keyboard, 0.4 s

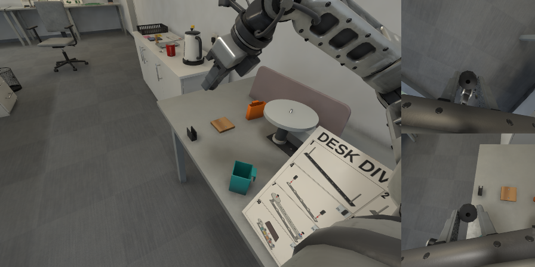R 28 180 386, -42 82 38, 67 0 74, 33. L -492 293 210, 0 100 0, 75 0 66, 33. Base. Head -28 42. Camera 1244, 0 67 74, 100 0 0

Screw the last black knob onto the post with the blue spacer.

R> d1 x7 L> d1 w1 x8 B 0 -1 -5.0
